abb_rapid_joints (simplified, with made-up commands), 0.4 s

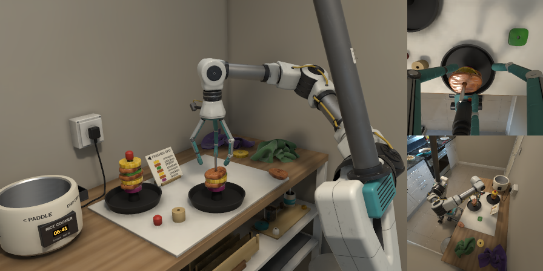R joints 142 35 -104 87 -63 97 -10, 593 -107 963, 0 0 -100, -50 -87 0, 80, tips 0 -46 199, 40 23 199, -40 23 200. Torso joints 134. Base. Camera -104 776 1411, 61 -73 -31, -77 -63 -4
MoveAbsJ [141.9,35.4,-104.2,87.3,-63.2,97.2,-9.9], v10, fine, tool0;
g_MoveTo 79.6;
Set_thumb [0.0,-45.9,199.1];
Set_index [39.8,22.9,199.4];
Set_middle [-40.5,23.5,199.7];
Set_torso [134.0];
Set_base [0.0,0.0,0.0];

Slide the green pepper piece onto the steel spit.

MoveAbsJ [138.1,41.0,-107.7,81.2,-68.6,95.8,-21.2], v300, fine, tool0;
g_MoveTo 77.5;
Set_thumb [0.0,-44.9,199.1];
Set_index [39.4,23.5,199.4];
Set_middle [-39.5,22.5,199.7];
